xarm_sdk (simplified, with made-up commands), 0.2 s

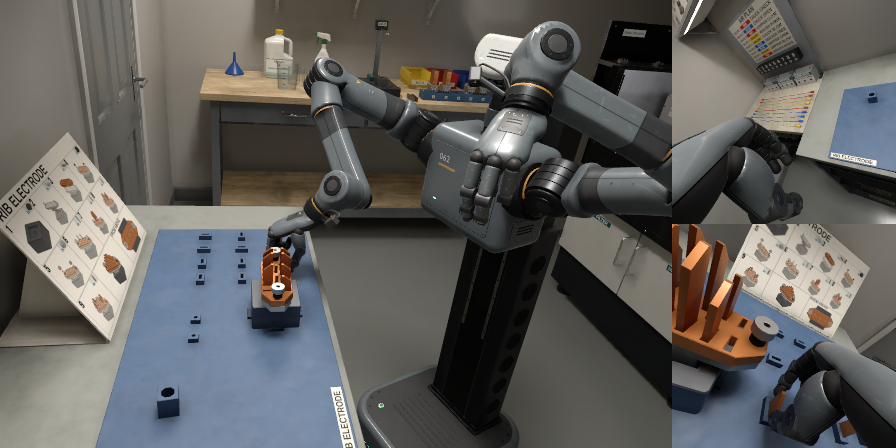R 553 -83 47, 8 3 -100, 79 -61 5, 7, tips 16 28 123, 25 60 125, 6 44 75, -13 40 67. L 473 355 375, -1 0 -100, -88 -47 1, 35, tips 17 -21 124, 26 -72 125, 6 -72 124, -13 -40 67. Base. Camera 991 779 650, -49 -74 -45, -85 51 9
right.set_servo_cartesian([553.0, -82.8, 46.9, 177.3, -4.1, 52.9])
right.set_gripper_position(66)
right.move_thumb(16.4, 28.2, 123.3)
right.move_index(24.7, 60.5, 124.6)
right.move_middle(5.6, 43.8, 74.6)
right.move_ring(-13.1, 40.2, 66.7)
left.set_servo_cartesian([473.5, 354.9, 375.2, 179.7, 0.5, -62.0])
left.set_gripper_position(306)
left.move_thumb(17.0, -20.9, 123.5)
left.move_index(25.8, -72.0, 124.7)
left.move_middle(5.6, -72.0, 124.3)
left.move_ring(-13.1, -40.5, 66.6)
base.move(0.0, 0.0, 0.0)

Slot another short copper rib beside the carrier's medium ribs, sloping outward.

right.set_servo_cartesian([553.1, -82.7, 53.7, 177.3, -4.1, 52.9])
right.set_gripper_position(0)
right.move_thumb(17.4, 39.2, 121.3)
right.move_index(23.7, 53.5, 122.6)
right.move_middle(5.6, 43.8, 71.6)
right.move_ring(-13.1, 40.2, 63.7)
left.set_servo_cartesian([473.7, 354.9, 375.1, 179.7, 0.5, -62.0])
left.set_gripper_position(308)
left.move_thumb(16.6, -20.7, 123.5)
left.move_index(26.2, -72.0, 124.8)
left.move_middle(5.6, -72.4, 124.3)
left.move_ring(-13.3, -40.4, 66.7)
base.move(-0.2, 0.0, 0.0)
